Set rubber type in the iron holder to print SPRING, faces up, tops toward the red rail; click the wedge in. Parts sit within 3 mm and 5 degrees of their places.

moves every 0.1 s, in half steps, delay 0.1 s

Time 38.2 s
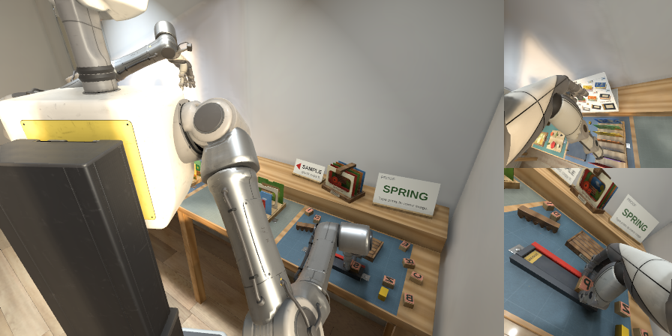C527 R576663402501600504557496582026t515528634i526570635m507570635r489546560e510601309 L426541541500600500490500401104t509510633i525388635m506387635r489387631e346528491

Rt500525493
Rt500525493
Rt500519495i499491497m499490496
Rt500506499i500497499m500497499
Rt500499500i500501500m500501500
R499502498
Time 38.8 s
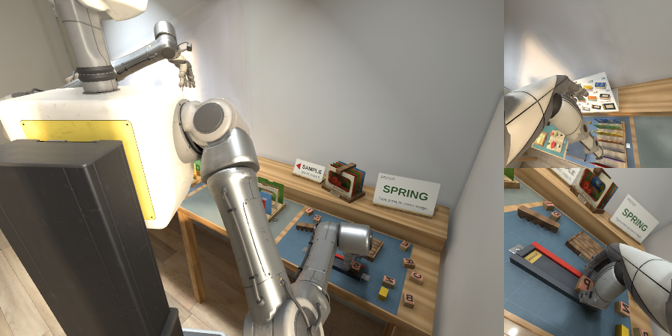C527 R576663402500600504557496582028t515527634i526571635m507571636r489546560e510601309 L426541541500600500490500401104t509510633i525388635m506387635r489387631e346528491

Rt500499500i500501500
Rt500499500m500501500
R497500497t500497500i500503500m500503500
R497498497t499493500i500507500m500509499r500499503
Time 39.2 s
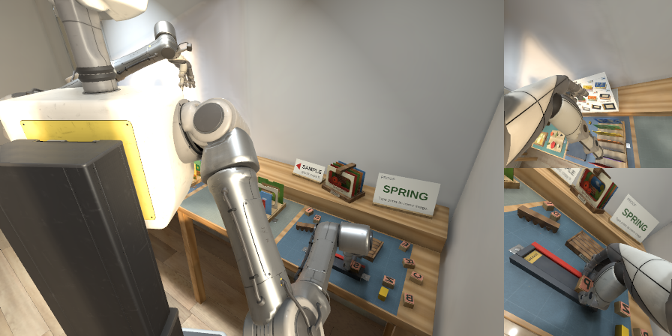C527 R576663402500600504557496582031t515526634i526573635m507572636r489546560e510601309 L426541541500600500490500401104t509510633i525388635m506387635r489387631e346528491

R499496498t498489500i499510500m500511499r500498506
R499490498t498485500i500511500m500511500r500497507
R501484497500502500500t499493500i500508500m500507500r500499506
R512472498500510500500t500499500r500499505
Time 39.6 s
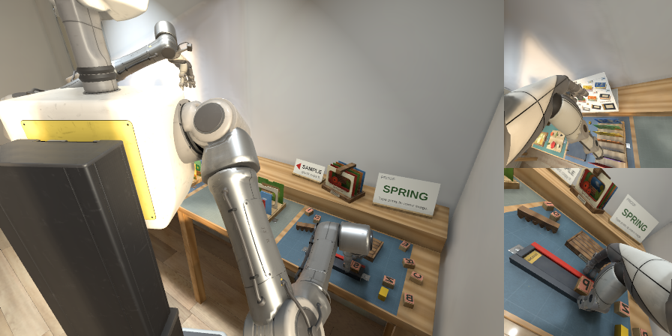C527 R577662402500600504557496582052t513515634i526583635m507583635r489544566e510601309 L427541541500600500490500401104t509510633i525388635m506387635r489387631e346528491

R530462499499522498500r500500503
R559466503499544498500r500500502
R588478505499564498500
R609490505497578499500
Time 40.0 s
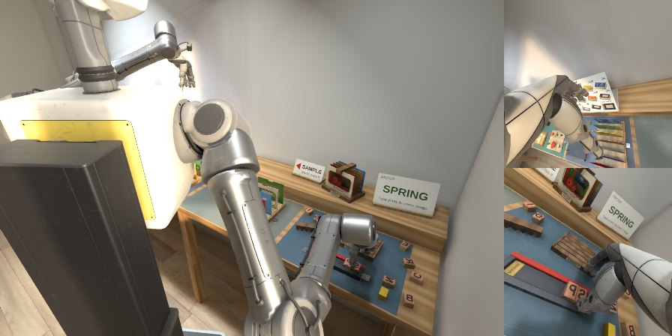C527 R584656402502600504570496571057t513514634i526587635m507587635r489543571e510605313 L426540541500600500490500401104t509510633i525388635m506387635r489387631e346528491

R622496505497586499500
R624498506497588499500
R619496503497586497500
R602496504495576498500
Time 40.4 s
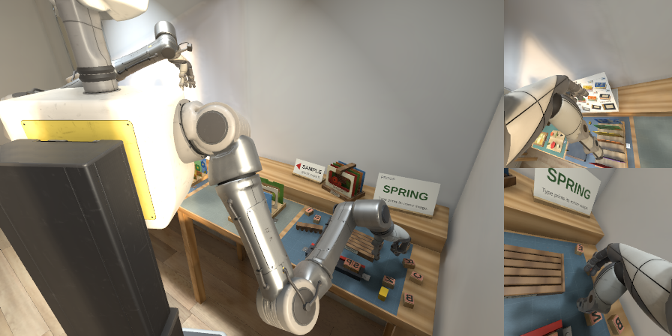C527 R612655403502600502599498511057t513514634i526587635m507587635r489544571e520622347 L427541541500600500490500401104t509510633i525388635m506387635r489387631e346528491

R581496503495560498500
R550496502497538497500
R525496499497520497500
R507496497
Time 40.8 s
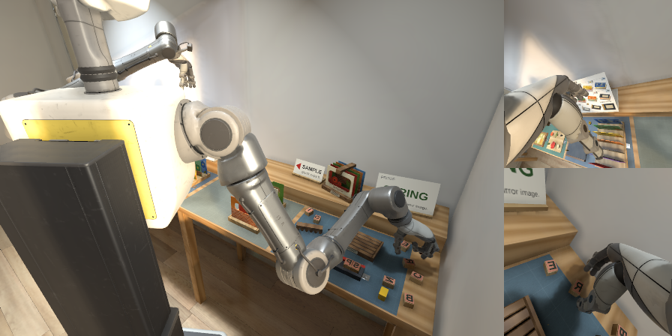C527 R627655403502600500597498475057t513514634i526587635m507587635r489544571e528623362 L427541541500600500490500401104t509510633i525388635m506387635r489387631e346528491

hold
hold
hold
hold
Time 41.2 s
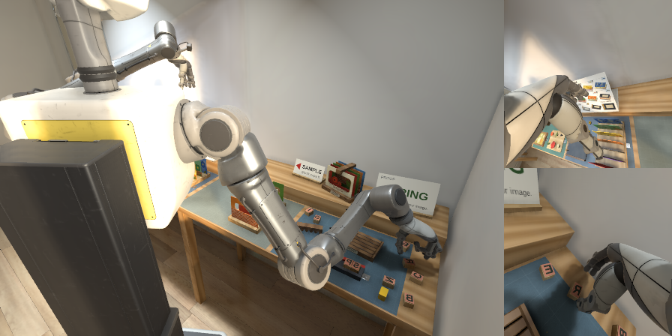C527 R628655403503600499596497472057t513514634i526587635m507587635r489544571e529622363 L426541541500600500490500401104t509510633i525388635m506387635r489387631e346528491

hold
hold
R497508499502500499500t500502500i500498500m500499500e501500497
R497522499t501505500i500495500m500495500
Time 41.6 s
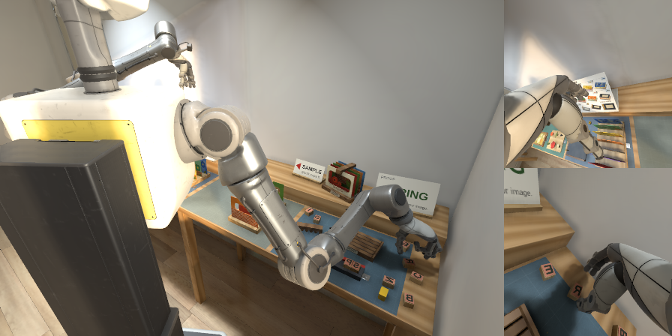C527 R628655404503600499596496472056t513514634i526587635m507587635r489544571e529622363 L426541541500600500490500401104t509510633i525388635m506387635r489387631e346528491

R499532496
R499534498t501504500i500495500m500495500
R497532499t501504500i500495500m500495500
R497526499i500495500
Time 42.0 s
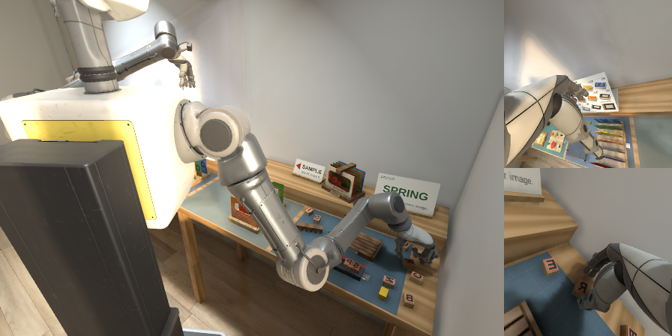C527 R628662403503600499596497472046t513519634i526581635m507581635r489544571e528623363 L426541541500600500490500401104t509510633i525388635m506387635r489387631e346528491

R497516497t500503500i500495500m500495500
R497508499t500503500i500495500m500496500
Rt500503500i500495500m500496500
Rt500503500i500495500m500496500
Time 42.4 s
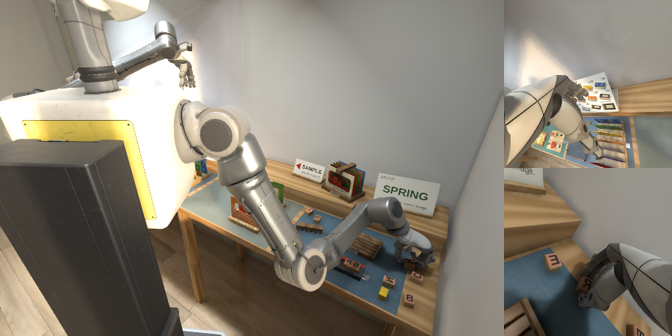C527 R628666403503600499596497472036t514523634i526574636m507575635r489544571e527624363 L426541541500600500490500401104t509510633i525388635m506387635r489387631e346528491

Rt500503500i500495500m500496500
Rt501503500i500494500m500496500
Rt500499500i500499499m500496500
Ri499500499m500498500
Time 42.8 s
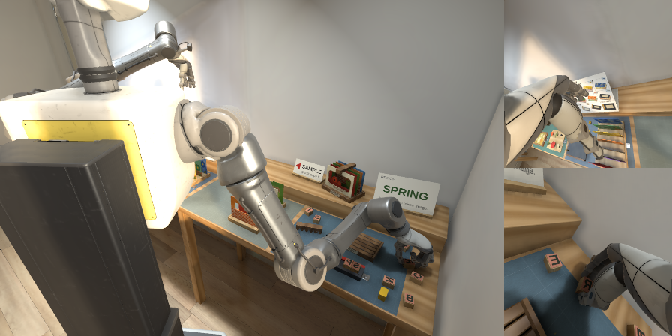C527 R628666403503600499596496472030t514524634i526570636m507571635r489544571e527624364 L426541541500600500490500401104t509510633i525388635m506387635r489387631e346528491

Rt501510499i499495499m500497499r500500499
R497490499t502521496i498489498m499494497r500500497
R495476498t503528492i498486496m499490495
R482452498500492500500t502525492m499489495r500500497
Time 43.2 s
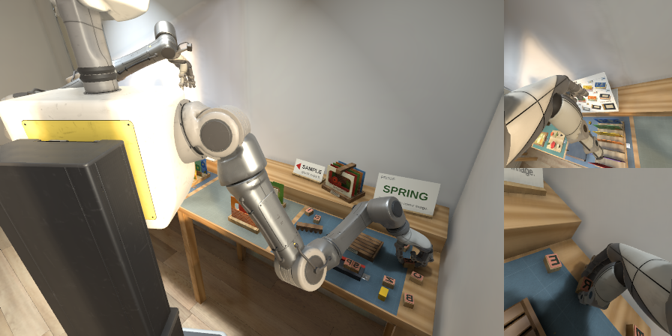C527 R628664403503600499596497472027t515526634i525569636m507570635r489544569e527624364 L426541541500600500490500401104t509510633i525388635m506387635r489387631e346528491

R464432501501480502500t502526492i498484495m500488496r500500497
R432432501500460506500t502526492r500500497e480492433
R400446502501440508500t502526492r500500497e468488405
R377468502500426511500t502526492r500501497e456482391
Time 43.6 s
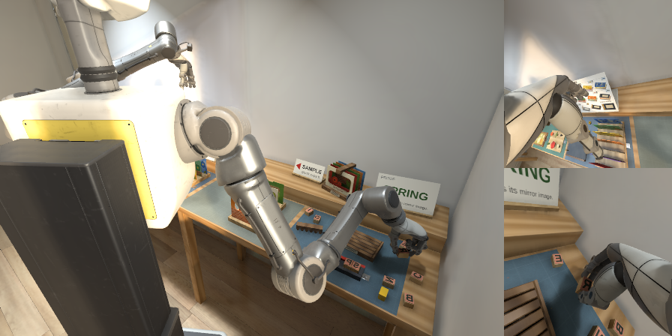C527 R614651404501600500600499499026t515526634i526568636m507569635r489544565e522622350 L426541541500600500490500401104t509510633i525388635m506387635r489387631e346528491

R365488505499420513500t502526492r500501497e456474391
R361498506497416514500t502526492r500501497
R364506508496418512500t502526492r500501498
R378518506496428512500t502526492
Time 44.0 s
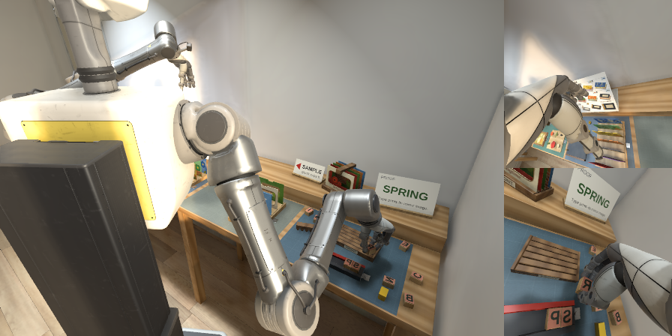C527 R589650405496600495587506549026t515526634i526568636m507569635r489545562e515618332 L426540541500600500490500401104t509510633i525388635m506387635r489387631e346528491

R399528505497442510500t502526492r500502499
R435526504498462507500t502526492
R466518500500478504500t502526492
R487510499t502526492
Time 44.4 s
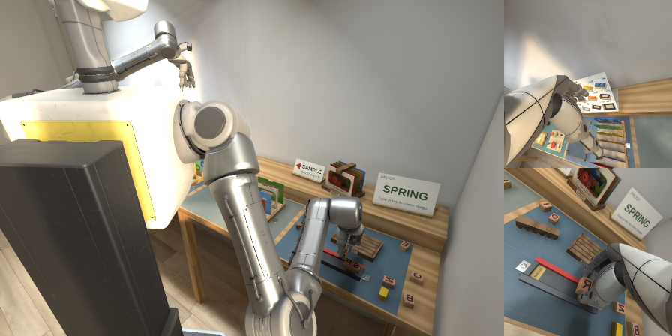C527 R572655406494599490564512576026t515526634i526568636m507569635r489547560e510611320 L426541541500600500490500401104t509510633i525388635m506387635r489387631e346528491

Rt502526492
Rt502526492
Rt502526492
Rt502526492
Rt502526492
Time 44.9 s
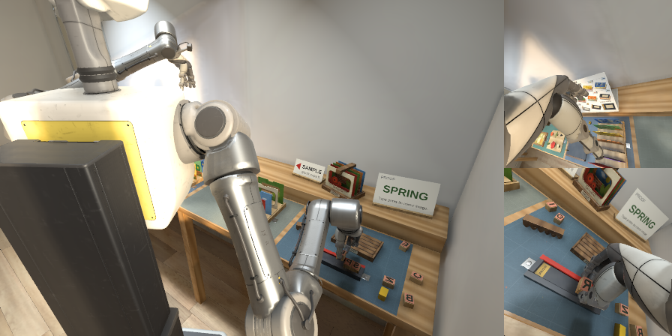C527 R571656406493599490562512578026t515526634i526568636m507569635r489547560e510611319 L426541541500600500490500401104t509510633i525388635m506387635r489387631e346528491

R497498499t502526492
Rt502526492
Rt502526492
Rt502526492
Rt502526492
R498506501501500504500t502526492
R500514500502500506500t502526492
R500518500t502526492m499489496
R499518498t502526492
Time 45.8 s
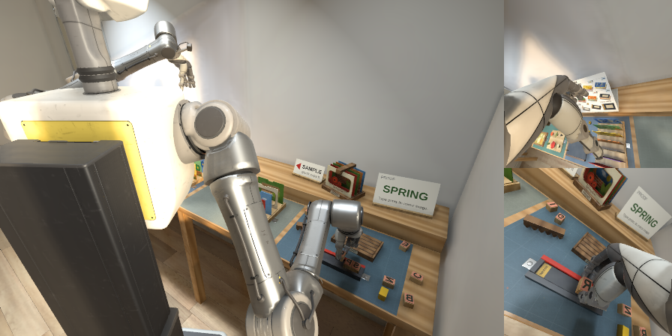C527 R571658407490599491561513578026t515526634i526568636m507569635r489547560e511611320 L426541541500600500490500401104t509510633i525388635m506387635r489387631e346528491

R497514499t502526493
R497510499t502526493
R500504500t502526492
R503500501501500497500t502527492
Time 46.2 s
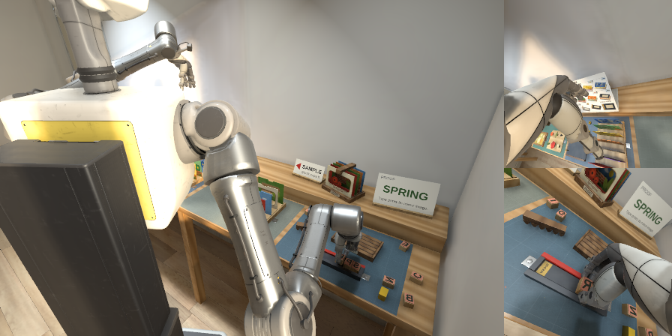C527 R571661407490599491561513578026t515526634i526568636m507569635r489547560e510612320 L426541541500600500490500401104t509510633i525388635m506387635r489387631e346528491

R500500500508500493500t502527492
R496500495515500490500t502527492
R495500493517500487500t503527492m499491496
R497502493517500487500t503527492m499490496
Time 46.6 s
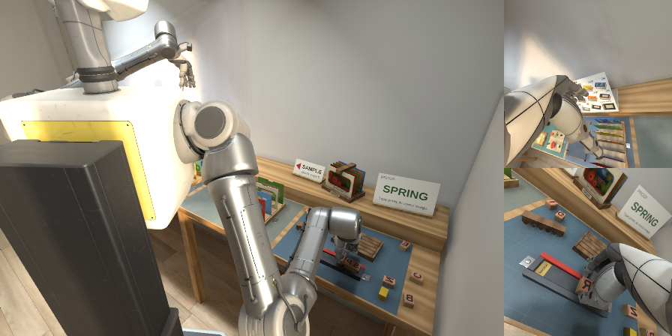C527 R571662407494600496562507578026t514526634i526567636m507568635r489547560e506612319 L426541541500600500490500401104t509510633i525388635m506387635r489387631e346528491

R499502492t503527492
R502502493t503527492
R500504496502500499500t503527492
R499506496t502527492
